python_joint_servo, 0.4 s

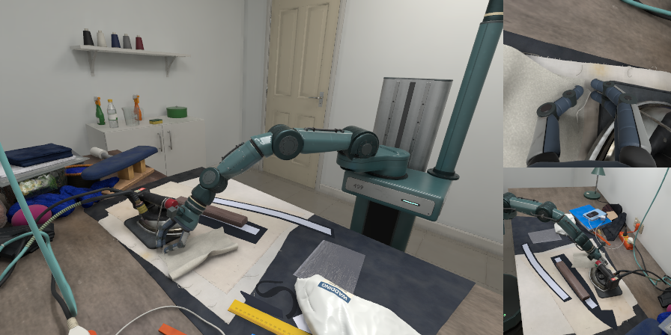R joints 28 8 78 49 49 18 -2, 690 -360 21, 65 -17 -74, 13 -93 33, 9, tips 0 -12 122, 10 12 123, -10 11 123. Torso joints 633. Camera 967 199 485, -70 -62 -36, -67 74 3
arm.servo_j([0.487, 0.133, 1.368, 0.850, 0.848, 0.321, -0.042])
arm.gripper.move(0.009)
arm.move_thumb(0.000, -0.012, 0.122)
arm.move_index(0.010, 0.012, 0.123)
arm.move_middle(-0.010, 0.011, 0.123)
torso.move(0.633)

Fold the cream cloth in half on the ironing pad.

arm.servo_j([0.483, 0.134, 1.362, 0.872, 0.883, 0.308, -0.077])
arm.gripper.move(0.000)
arm.move_thumb(0.000, -0.005, 0.122)
arm.move_index(0.010, 0.006, 0.123)
arm.move_middle(-0.010, 0.005, 0.123)
